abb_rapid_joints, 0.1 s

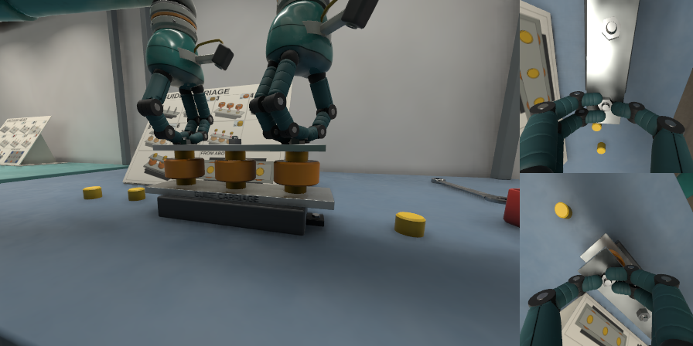R joints 142 39 -88 99 -65 82 125, 424 43 102, 0 0 -100, -78 62 0, 7, tips 0 -14 129, 12 7 127, -12 14 131. L joints 111 82 -60 122 -72 98 -111, 425 218 102, 0 -1 -100, -100 -1 0, 8, tips 0 14 129, 12 -13 132, -12 -8 129. Torso joints 367. Base. Camera 181 25 98, 95 27 -14, 27 -96 0
T_ROB_R: MoveAbsJ [141.7,39.3,-88.4,98.9,-64.6,81.9,125.3], vmax, fine, tool0;
T_ROB_R: g_MoveTo 7.1;
T_ROB_R: Set_thumb [0.0,-13.8,128.8];
T_ROB_R: Set_index [11.5,7.0,127.0];
T_ROB_R: Set_middle [-11.5,13.8,131.4];
T_ROB_L: MoveAbsJ [111.4,81.8,-59.6,121.7,-72.2,98.1,-111.3], vmax, fine, tool0;
T_ROB_L: g_MoveTo 7.9;
T_ROB_L: Set_thumb [0.0,14.5,129.5];
T_ROB_L: Set_index [11.5,-12.9,131.8];
T_ROB_L: Set_middle [-11.5,-8.0,128.7];
Set_torso [366.7];
Set_base [0.0,0.0,0.0];

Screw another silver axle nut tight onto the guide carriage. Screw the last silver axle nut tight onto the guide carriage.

T_ROB_R: MoveAbsJ [141.5,39.2,-88.3,98.8,-64.8,82.0,124.2], vmax, fine, tool0;
T_ROB_R: g_MoveTo 0.0;
T_ROB_R: Set_thumb [0.0,-11.8,127.8];
T_ROB_R: Set_index [11.5,6.9,127.9];
T_ROB_R: Set_middle [-11.5,10.8,129.4];
T_ROB_L: MoveAbsJ [111.4,81.7,-59.7,121.7,-72.3,98.1,-110.1], vmax, fine, tool0;
T_ROB_L: g_MoveTo 0.0;
T_ROB_L: Set_thumb [0.0,12.5,128.5];
T_ROB_L: Set_index [11.5,-9.9,130.8];
T_ROB_L: Set_middle [-11.5,-6.4,128.3];
